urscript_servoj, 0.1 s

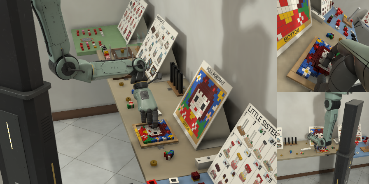R joints 26 1 81 -36 -92 113, 345 -276 22, 3 -6 -100, -72 -69 2, 14, tips 23 33 129, 24 78 130, 8 54 75, -13 52 67. Torso joints 810. Base. Camera -1015 -1132 940, 75 51 -43, 54 -84 -5
servoj([0.4582, 0.0105, 1.4051, -0.6366, -1.6138, 1.9798])
rq_move(225)
set_thumb([0.023, 0.033, 0.129])
set_index([0.024, 0.078, 0.130])
set_middle([0.008, 0.054, 0.075])
set_ring([-0.013, 0.052, 0.067])
set_torso([0.810])
set_base([0.000, 0.000, 0.0000])

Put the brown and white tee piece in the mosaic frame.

servoj([0.4589, 0.0155, 1.3995, -0.6363, -1.6121, 1.9797])
rq_move(255)
set_thumb([0.023, 0.038, 0.127])
set_index([0.025, 0.071, 0.128])
set_middle([0.008, 0.053, 0.076])
set_ring([-0.013, 0.051, 0.068])
set_base([0.000, 0.000, -0.0005])
